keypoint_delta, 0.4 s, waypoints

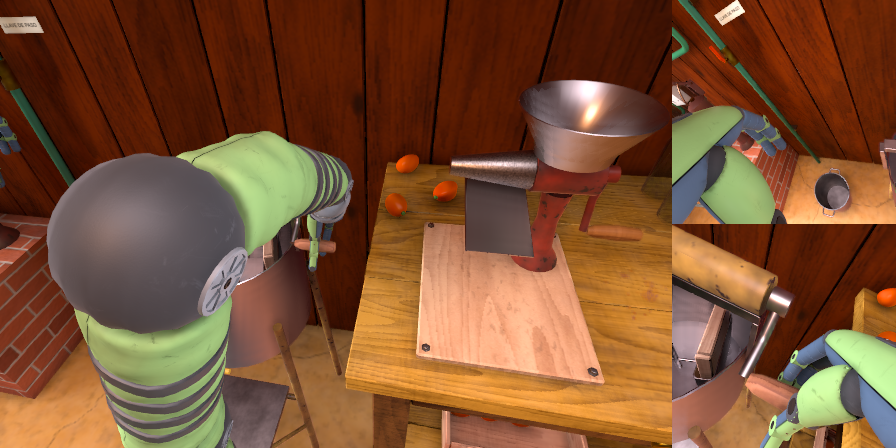R -77 563 564, -20 97 -14, 18 17 97, 36, tips 15 15 147, 23 65 143, 6 67 144. L -611 328 597, 0 100 0, 44 0 -90, 118, tips 15 27 141, 23 -110 144, 6 -110 144. Camera 1440, -4 65 76, 100 6 0

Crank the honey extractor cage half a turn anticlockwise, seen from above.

R497458484500500496501502505t500500500i500499500m500500500 L500500500500501500500500500
